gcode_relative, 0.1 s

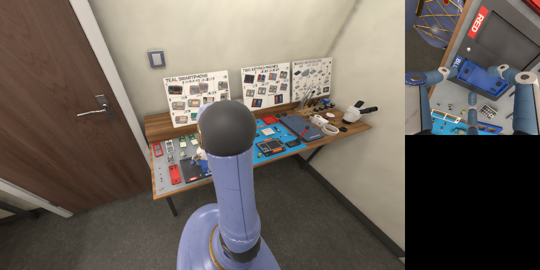R 400 -27 34, -3 -1 -100, 100 1 -3, 61, tips 0 -39 141, 33 19 141, -33 19 141. Base. Camera 18 124 647, 69 -23 -69, -32 -95 0

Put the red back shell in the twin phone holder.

G91 G1 X-0.7 Y0.3 Z2.8 A-0.4 B-0.6 C-0.1 S61.5
